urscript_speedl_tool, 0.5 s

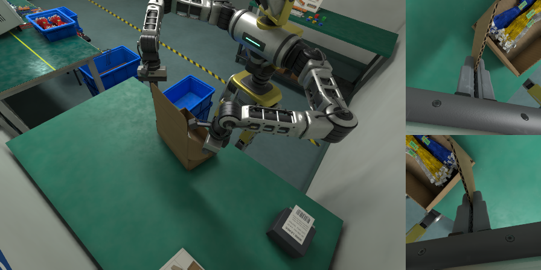R -156 585 652, 3 97 -23, -99 1 -10, 2. L 63 585 380, -22 97 8, 29 -1 96, 2. Base. Camera 787, 7 79 61, 100 -9 0

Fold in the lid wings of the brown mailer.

speedl(in_tool([0.027, -0.079, 0.008, -0.31, 0.00, 1.26]), a=5) # right
rq_move(255) # right
speedl(in_tool([0.026, 0.080, 0.007, 0.31, 0.00, -1.27]), a=5) # left
rq_move(255) # left
set_base([0.000, 0.000, 0.000])
